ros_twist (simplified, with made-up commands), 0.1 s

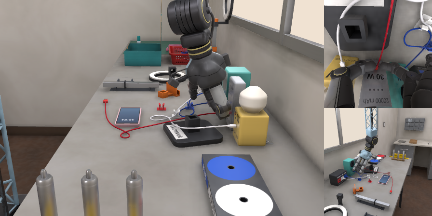R 743 -2 42, 31 20 -93, -37 92 8, 9, tips 0 -17 158, 30 124 157, 0 15 160, -30 124 158. Camera 721 -830 351, -15 93 -34, 99 16 1

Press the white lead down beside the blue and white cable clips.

twist: {linear: {x: 0.001, y: 0.001, z: 0.000}, angular: {x: 0.00, y: 0.00, z: 0.00}}
gripper: {position: 0.010}
thumb: {thumb_x: 0.000, thumb_y: 0.000, thumb_z: 0.000}
index: {index_x: 0.000, index_y: 0.000, index_z: 0.000}
middle: {middle_x: 0.000, middle_y: 0.000, middle_z: 0.000}
ring: {ring_x: 0.000, ring_y: 0.000, ring_z: 0.000}
